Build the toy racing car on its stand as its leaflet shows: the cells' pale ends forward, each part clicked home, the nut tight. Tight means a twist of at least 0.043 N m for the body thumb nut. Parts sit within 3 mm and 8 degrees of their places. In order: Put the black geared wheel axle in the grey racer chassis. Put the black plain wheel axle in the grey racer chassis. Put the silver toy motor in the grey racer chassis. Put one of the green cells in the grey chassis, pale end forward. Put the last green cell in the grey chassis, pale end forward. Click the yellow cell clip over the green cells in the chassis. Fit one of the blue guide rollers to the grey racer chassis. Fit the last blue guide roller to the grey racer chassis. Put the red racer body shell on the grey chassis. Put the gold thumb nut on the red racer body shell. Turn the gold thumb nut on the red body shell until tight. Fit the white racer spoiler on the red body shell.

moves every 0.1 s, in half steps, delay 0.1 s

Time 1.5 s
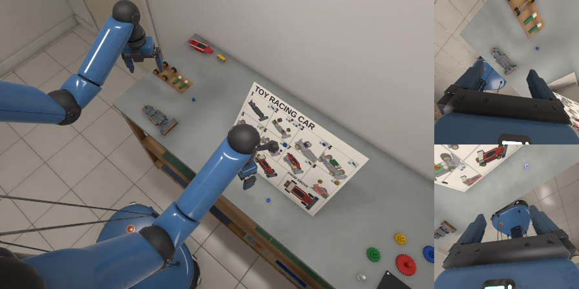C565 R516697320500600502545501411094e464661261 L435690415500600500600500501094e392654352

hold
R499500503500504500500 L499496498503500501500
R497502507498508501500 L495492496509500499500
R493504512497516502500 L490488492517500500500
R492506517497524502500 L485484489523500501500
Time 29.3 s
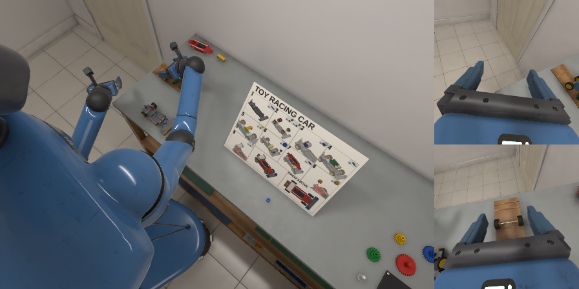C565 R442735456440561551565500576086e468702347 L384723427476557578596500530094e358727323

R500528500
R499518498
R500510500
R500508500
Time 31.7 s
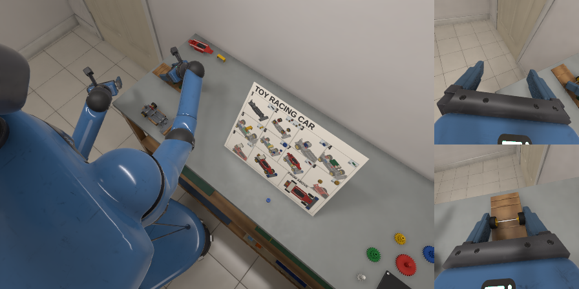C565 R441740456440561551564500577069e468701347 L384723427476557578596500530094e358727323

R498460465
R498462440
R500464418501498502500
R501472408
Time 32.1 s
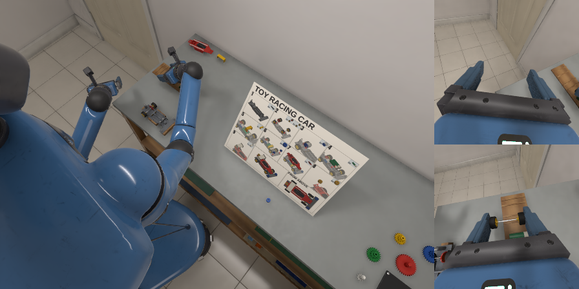C565 R441732446440561552565499576069e467708339 L384724427476557578596500530094e358727323

R502478405499496503500
R502484403
R502486403499498503500
R500492404
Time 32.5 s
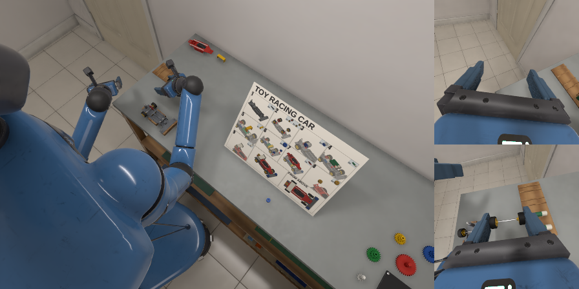C565 R442728426439561551564500577069e466718323 L384723427476557578596500530094e358727323

R499500402
R498514404498500501500
R498528411
R496532426499500498500
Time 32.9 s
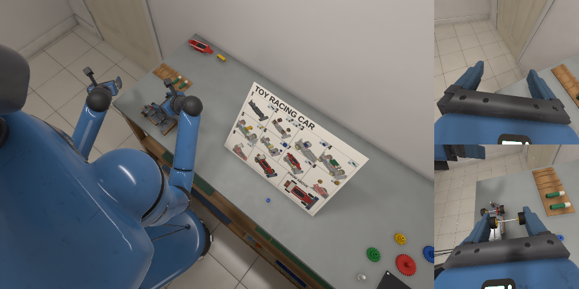C565 R441729405439561551565501576069e465725305 L384723427476557578596500530094e358727323

R497528442
R498520461
R499512477
hold
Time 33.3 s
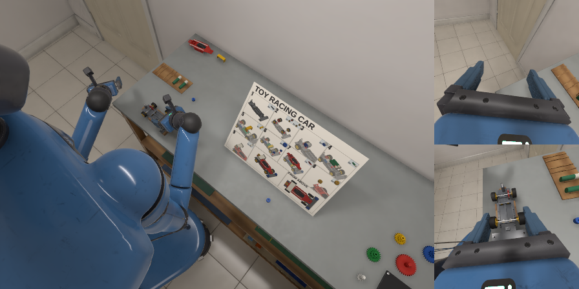C565 R441734393440561551565500576069e462727291 L384723427476557578596500530094e358727323

R499502498
hold
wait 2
R500512500
R498522501
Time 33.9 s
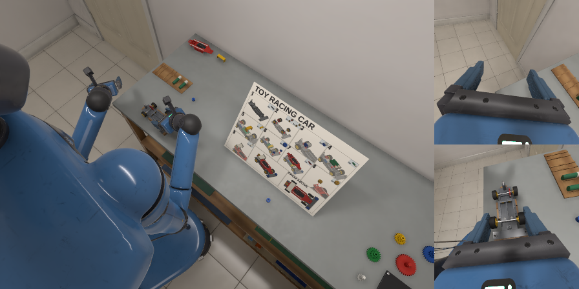C565 R441735393440561551564500576069e462727289 L384723427476557578596500530094e358727323

R498520501
R500516500
R500512500
R500510500
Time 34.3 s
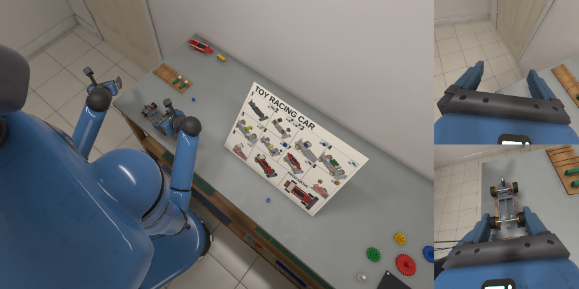C565 R440739393440561551564500577069e462727288 L384723427476557578596500530094e358727323

R500508500
R499508498
hold
R499506498
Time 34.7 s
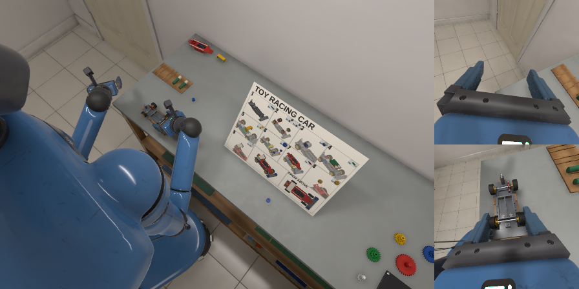C565 R440741393440561551564500576069e462727287 L384723427476557578596500530094e358727323

R500506500
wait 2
R500500500
R500496500
hold
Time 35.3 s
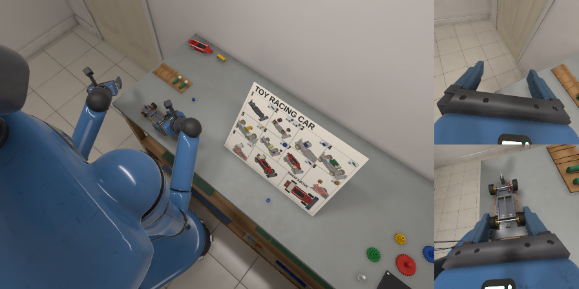C565 R440741393440561551565500576069e462728288 L384723427476557578596500530094e358727323

hold
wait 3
R500500500500500500514
R500502500500500500511
hold
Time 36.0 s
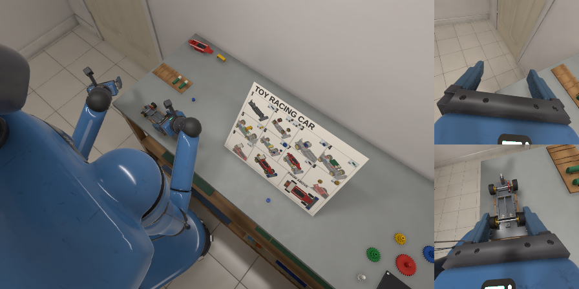C565 R440740393440561551564500576069e462727288 L384723427476557578596500530094e358727323

hold
hold
hold
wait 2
R500486500
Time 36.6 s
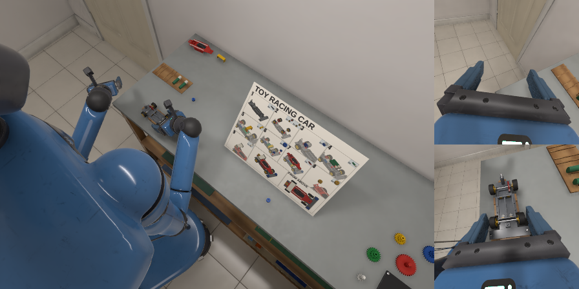C565 R440741393440561551564500576080e462727288 L384723427476557578596500530094e358727323

R500468500
R500450500
R500440500
R500452500
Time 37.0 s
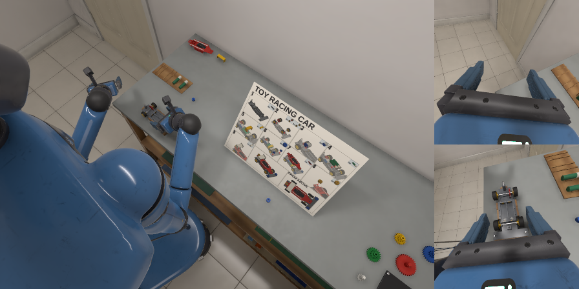C565 R441732393440561551565500576080e462727290 L384723427476557578596500530094e358727323

R500470500
R500486500
R500494500
hold
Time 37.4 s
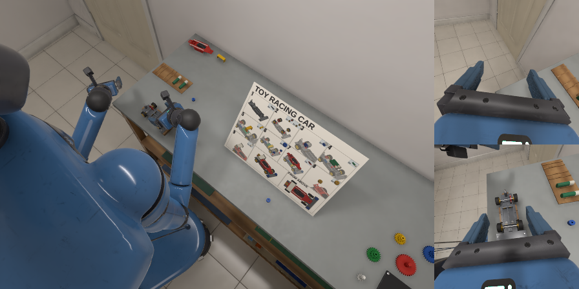C565 R441727393440562551565500576080e463727293 L384723427476557578596500530094e358727323

hold
hold
B500498501
B498490500
B496478500
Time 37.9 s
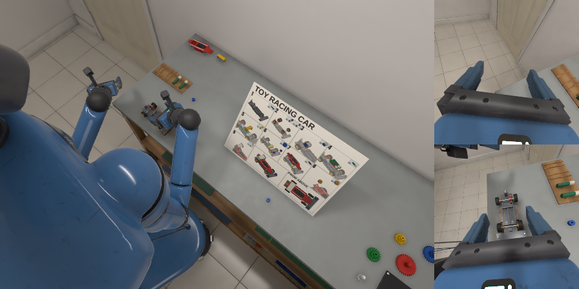C565 R441727393440562551564500577080e463727293 L384724427476557578595500530094e358727323

B493467499
B491459499
B489454499
B489452499
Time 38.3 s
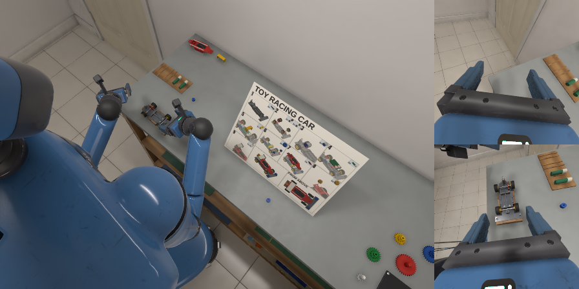C565 R453727382440561551565500576080e473727284 L397723417476557578596500529094e369727314

B489452498
B490456499
B492462499
R498500501 B494470499
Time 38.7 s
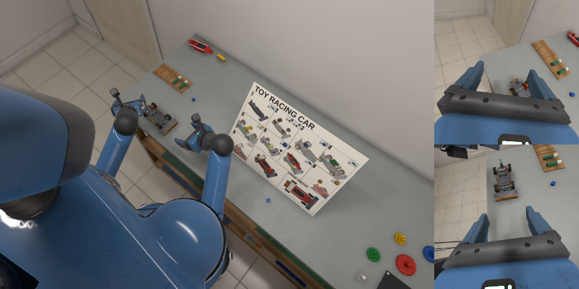C565 R469727368440561551565500576080e489727270 L413723403476557578596500529094e385727300

B496480499
B498491500
hold
hold
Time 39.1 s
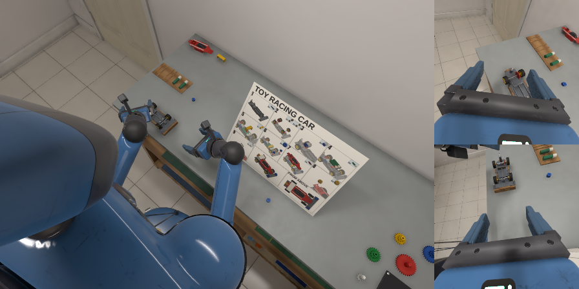C565 R476727363440561551565500576080e497727264 L419723398476557579596500529094e392727294

hold
hold
hold
hold
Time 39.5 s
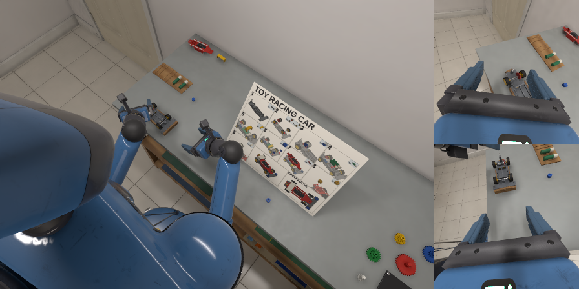C565 R475727364440561551565500576080e496727264 L418723399476557578596500529094e392727294

hold
hold
hold
R515496493500504500500 L503500497499498496460
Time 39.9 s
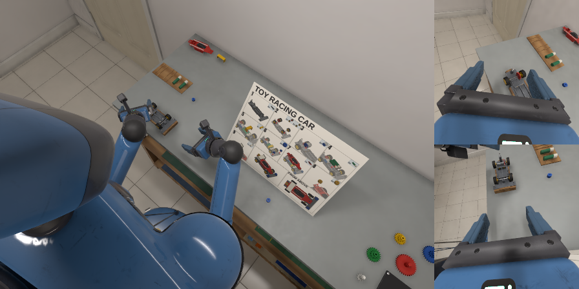C565 R475727364440561551565500576080e496727264 L418724399476557578596500529094e392727294

R531492484500510500500 L506500494497494490460
R549488476501514502500 L510502491495490483460
R564486469501520502500 L513504489493488477500
R578482463501526502500 L517504486490486474460
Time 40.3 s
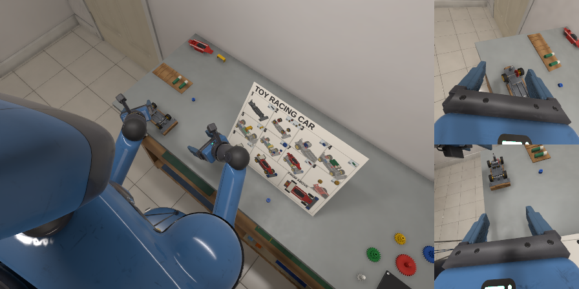C565 R481725361443561555570500572080e496727260 L420724398477561576594494533086e393727296

R587480458500528500500 L518504484488484470500
R592478454500530500500 L518504484486482469500
R592478454500532500500 L518504484487482471500
R592478454500532500500 L520504483487482471500
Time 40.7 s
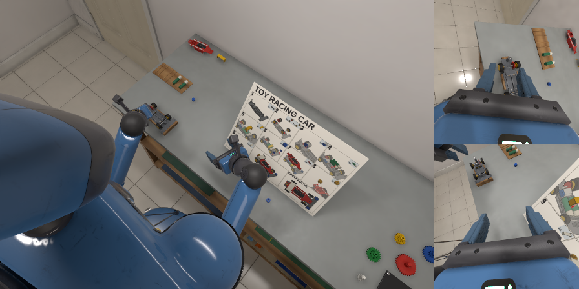C565 R500721352455560566583501556080e494728253 L423725394483571568586477545047e396727300

R594478453500532500500 L520504483487480471500
R594480453500532500500 L520502485487480471500
R594482453500534500500 L522502485487480471500
R597482455500534500500 L524502484487480471500
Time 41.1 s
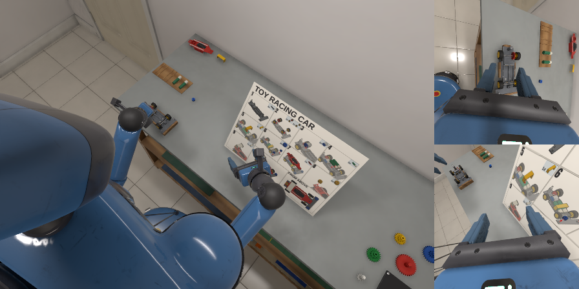C565 R523716340474560576595501532080e491727251 L428726390492581558570463562046e399728304

R597482455500532500500 L525502486487480471500
R596480453500532500500 L523502486487480471500
R596478453500532500500 L523504486487480471500
R596478451500534500500 L525504488489478472500
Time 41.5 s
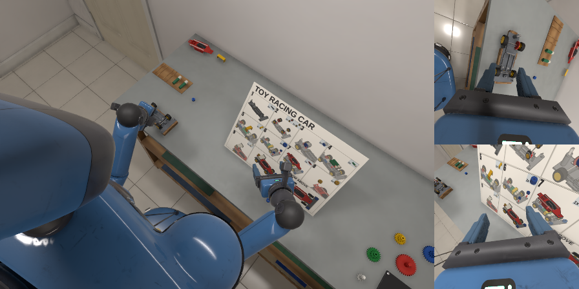C565 R544711329493559580600502508080e493728253 L434726387503587549550457575046e401728307

R597478448502536499500 L528502489489478472500
R594476445501536497500 L529502491487478473500
R591474444499536498500 L529504491485478473500
R589474444499536498500 L529504493485478473500
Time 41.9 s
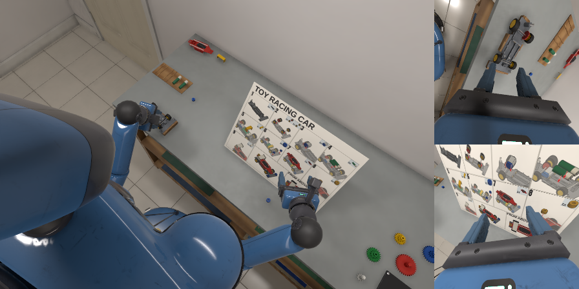C565 R564706318514558580598502482080e499727255 L440727385514590542527456586046e402728309

R587474443499538498500 L530504495485478473500
R587472443499538498500 L532504494484478476500
R586470441499536498500 L532502496482478476500
R590472440499536498500 L533502498480478477500
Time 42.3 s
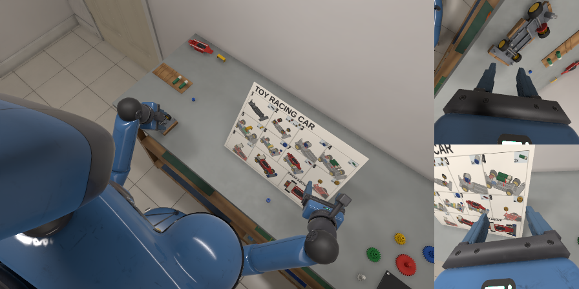C565 R583701305535558573590501456080e508727256 L447728383525591534503464593046e403727311

R589474443499536498500 L533502498480476477500
R575476451501530497500 L535502499481476479500
R559480460501522497500 L536502501479478479500
R540486473500516500500 L536500501477478480500
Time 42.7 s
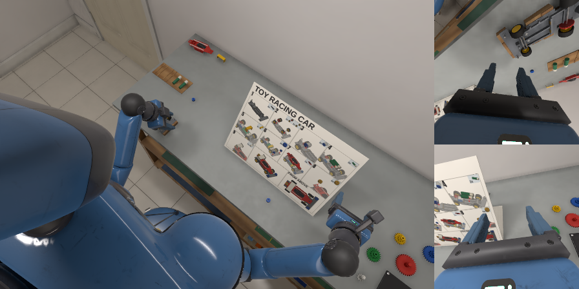C565 R600695293552557563577500436080e519724255 L454729383534590526481480596046e404727314

R524492484500510500500 L535498504475478481500
R510496493 L535498504476478483500
R503498497500502500500 L535498504476478484500
L537498503474478485500
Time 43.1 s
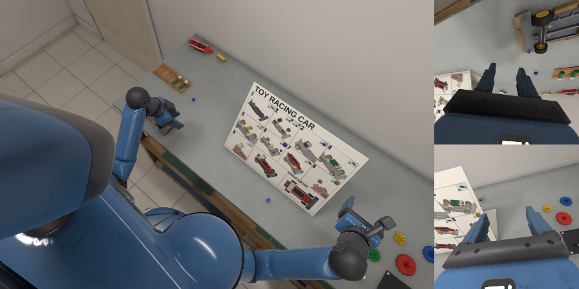C565 R604694290556557560573500432080e522723254 L462729384543589516463501593046e407726319

L537496503473476488500
L534496502474476489500
L534494502472478490500
L532494502472478490500
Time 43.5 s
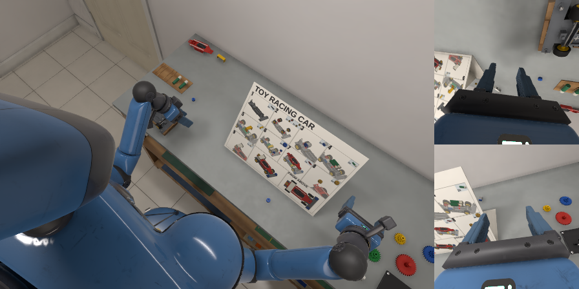C565 R605694290556557560573501432080e523723254 L470728385549587506448523582046e410725324

L532494502472476492500
L532494502473476494500
L532496500472476496500
L532496500470476497500
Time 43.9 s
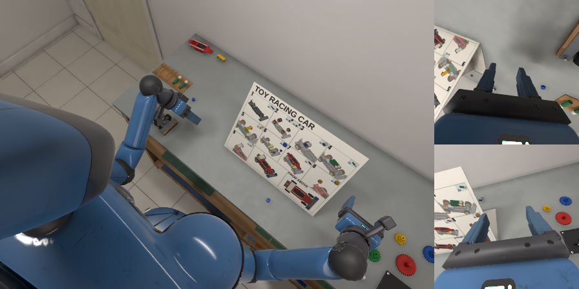C565 R604694290556557560573501432080e523723254 L476727385553585498438541567046e413723330

L532494500470478499500
L529494499472478498500
L527496500470478499500
L527496500469478501500
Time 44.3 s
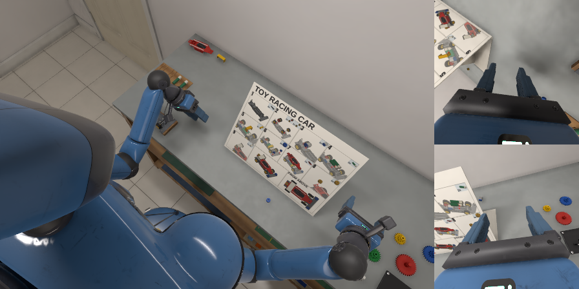C565 R605694290556557560573501432080e523723254 L484726385555582487428555541046e417721334

L527496500470478503500
L527498498470478503500
L525498498472480505500
L515498500484488503500
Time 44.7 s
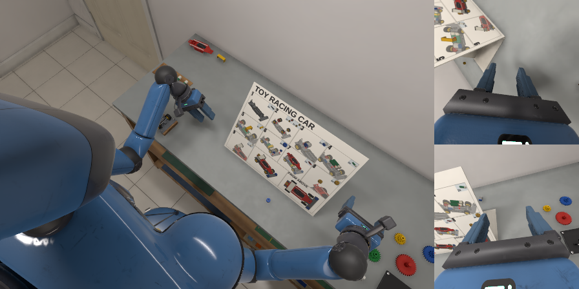C565 R604694290556557560573501432080e523723254 L490726385556580477421560515046e420719339

hold
hold
hold
hold
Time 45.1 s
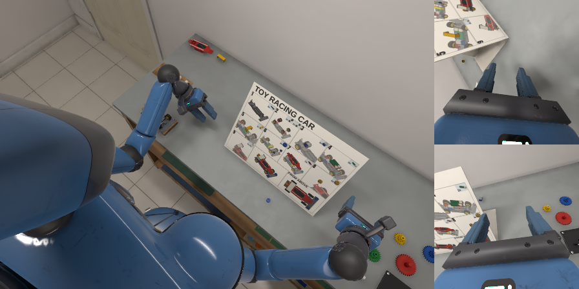C565 R604694290556557560573501432080e523723254 L491725385556579476420560510046e421718340

hold
L498498501
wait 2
L500500500
hold
L502500499497498499500
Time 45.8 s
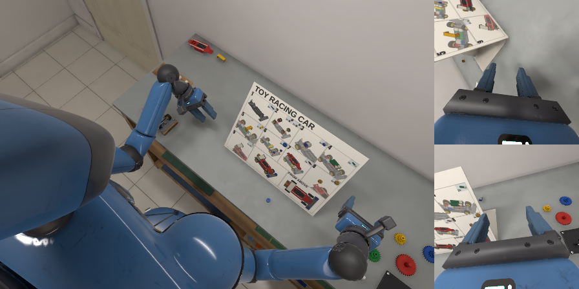C565 R604694290556557560573501432080e523723254 L491725385556579476420560510046e421718340

L510498499486492502500
L518498498475484506500
L523498499469482508500
L520500498467482508500
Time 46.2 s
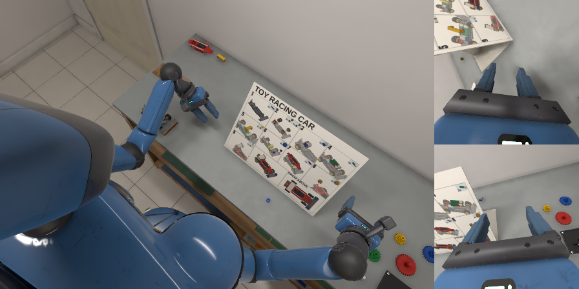C565 R604694290556557560573501432080e523723254 L494725385556577470419558495046e422717342

L518498498469482508500
L518498498469482508500
L518498498469482510500
L516498497468482512500
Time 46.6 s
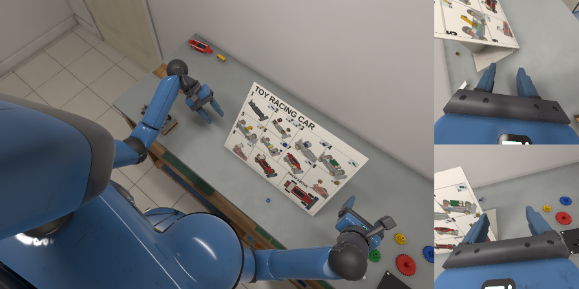C565 R604694290556557560573501432080e523723254 L498725384556573461417550474046e425714346

L516496497468482510500
L516498497468484510500
L514498498468484512500
L511496496468486512500
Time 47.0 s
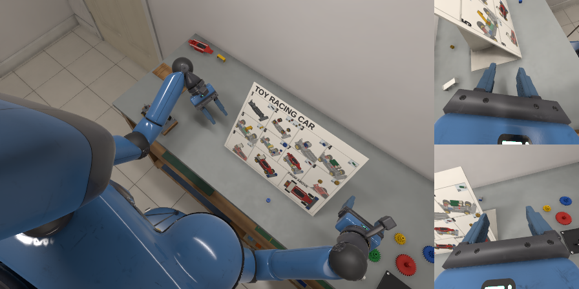C565 R604694290556557560573501432080e523723254 L502724384556566450419531451046e428711349

L511496496468486512500
L511496496469486514500
L510496497469486514500
L510494497468486512500
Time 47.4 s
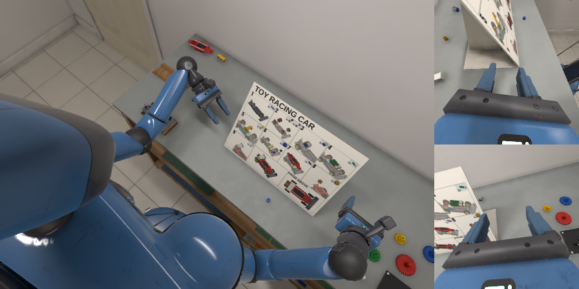C565 R604694290556557560573501432080e523723254 L504724383555558440423509437046e430709352

L510496497469488514500
L508496498469488514500
L508494498467488515500
L507494496467490517500
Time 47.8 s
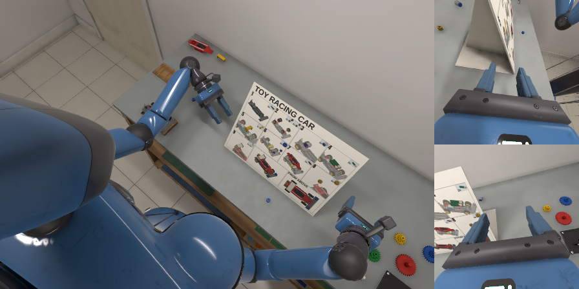C565 R604694290556557560573501432080e523723254 L506723383556550434429488431046e431706355

L507492496469490516500
L507492496469490516500
L505496496473492513500
L503496497478494511500
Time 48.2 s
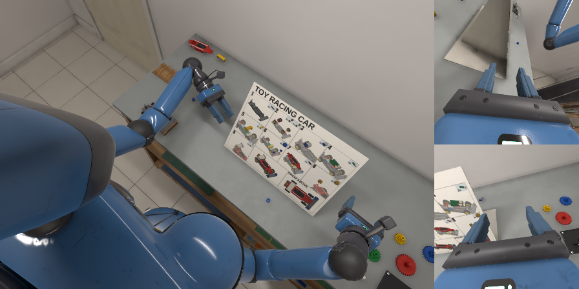C565 R604694290556557560573501432080e523723254 L508721382555538426438459433046e433704357

L502496499485496507500
L500496500493498504500
hold
L500500500498500501500
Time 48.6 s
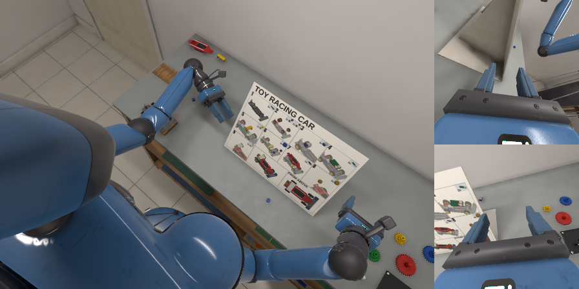C565 R604694290556557560573501432080e523723254 L508721381555534424442450435046e433703358

hold
hold
hold
L510502486
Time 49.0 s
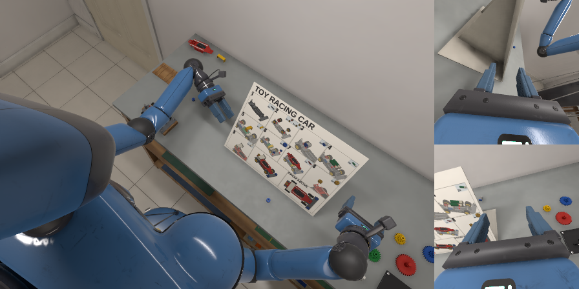C565 R605694290556557560573501432080e523723254 L508721381555534424442450436046e433702358

L521506474502498499500
L531510465
L537512459
L534510462
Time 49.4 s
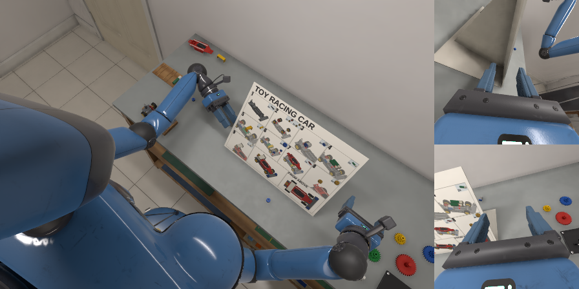C565 R604694290556557560573501432080e523723254 L513723376556534425443450435046e434705355

L528508468
L519504479
L509502489
L503502495
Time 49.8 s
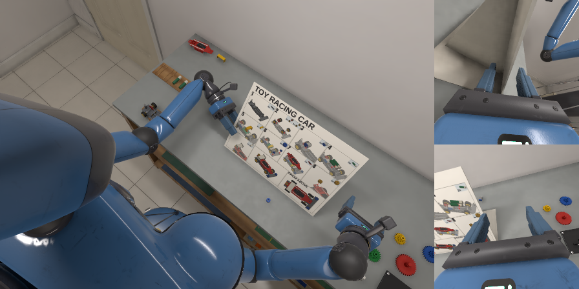C565 R605694290556557560573501432080e523723254 L519724370556534425443450435046e436706351

hold
hold
L500498500
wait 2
L500500500500500500460
L500500500500500500460
L500500500500500500460
